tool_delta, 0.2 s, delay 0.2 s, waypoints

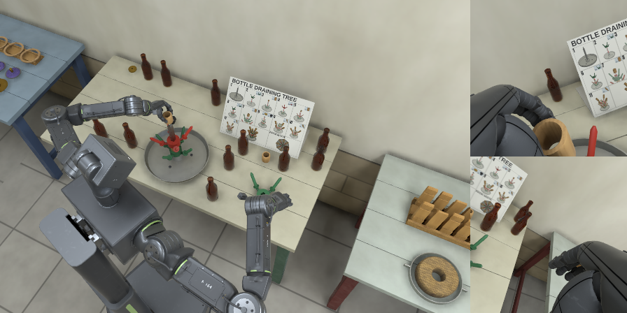R 114 1291 620, 0 100 0, 70 0 71, 81, tips 13 -10 103, 18 89 104, 3 90 105, -11 90 102, -24 88 86. L -309 1408 1116, 37 93 -9, -29 2 -96, 31, tips 12 -17 105, 20 -60 105, 5 -62 105, -9 -36 47, -18 -35 43. Base. Camera 1727, -1 84 54, 100 1 0

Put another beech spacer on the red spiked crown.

R499500500 L493500517500500500485t500488498i499506499m500508497r500500500l500500500 B500499500
